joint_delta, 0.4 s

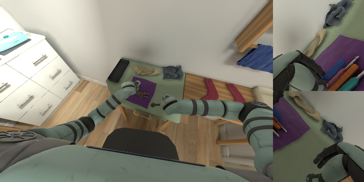R joints 52 46 -81 124 53 -112 143, 381 -130 833, 0 0 -100, 97 -23 0, 24, tips 13 21 105, 18 58 105, 3 57 105. L joints 23 13 -34 98 20 -76 52, 489 54 809, 13 -4 -99, -96 24 -14, 9, tips 13 -27 104, 17 -48 105, 4 -49 105. Torso joints 288. Base. Camera 106 9 1401, 52 8 -85, 13 -99 -1

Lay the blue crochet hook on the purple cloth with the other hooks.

R500500500499500501500500t500500500i500501500m500500500 L507501475496490499529491t501494498i500504499m500503499
